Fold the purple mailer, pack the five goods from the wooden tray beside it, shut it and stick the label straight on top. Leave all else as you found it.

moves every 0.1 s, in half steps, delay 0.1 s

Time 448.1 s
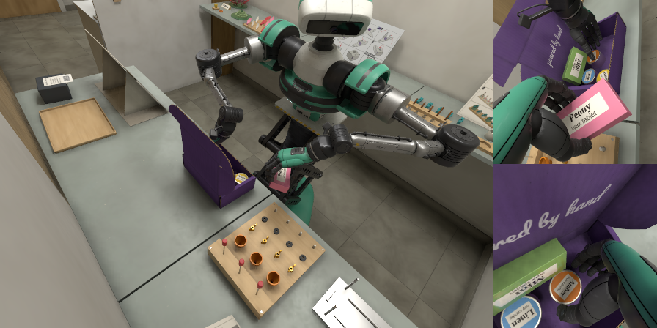C547 R491676407525592470411534531060t515510624i521584625m504585625r488585622l473587609e477620496 L546650379488599489597509478052t514486625i521419626m504420625r488420621l473425609e658605380

R523500496502484503500
R524500493504484502500
R522500494504484502500
R523500496504482502500
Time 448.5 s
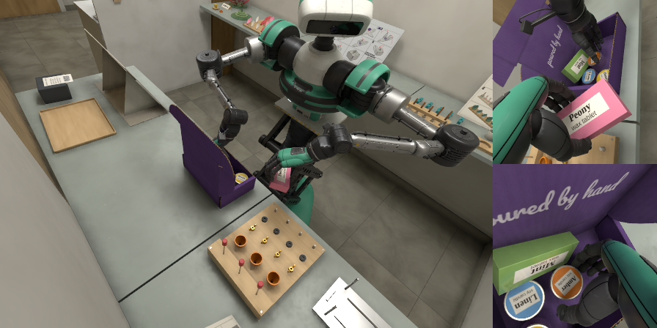C547 R496677406527593475408533521060t515510624i521585625m504585625r488585622l473587609e478621494 L546649379488599489597509478052t514486625i521419626m504420625r488420621l473425609e658605380

R523500496502480503500
R523500496502480503500e502490492
R523500496504480502500
R521500497504480502500
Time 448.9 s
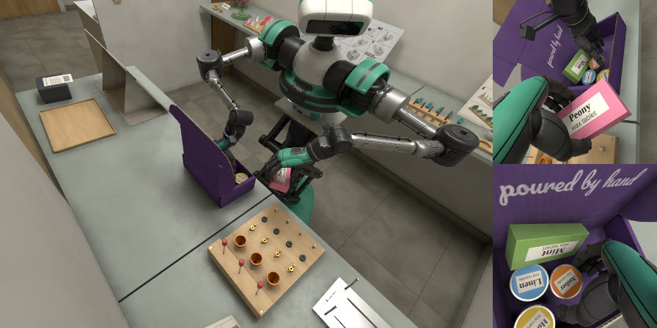C547 R500677406528594481405530509060t515510624i521585625m504585625r488585622l473587609e478620492 L546649379488599489597509478052t514486625i521419626m504420625r488420621l473425609e658605380

R513500499503486501500 Lt502461489r500505500
R504498500
hold
hold
